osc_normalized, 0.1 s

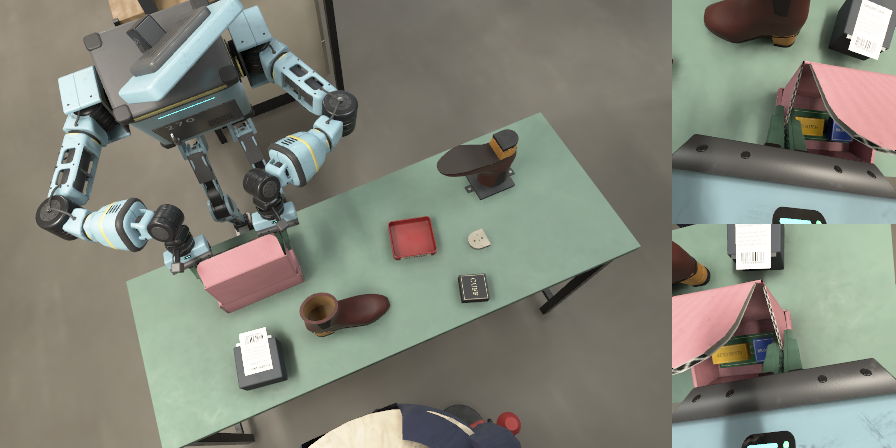R 613 -114 178, 43 3 -90, 8 -100 0, 3. L 613 120 181, 43 -3 -90, -8 -100 0, 3. Base. Camera 1157 187 1376, -42 6 -91, 36 93 -10

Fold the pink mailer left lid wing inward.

[-0.020, 0.020, -0.009, 0.010, -0.038, -0.090, 0.91, -0.021, -0.018, -0.012, -0.004, -0.043, 0.092, 0.91, 0.000, 0.000, 0.000]
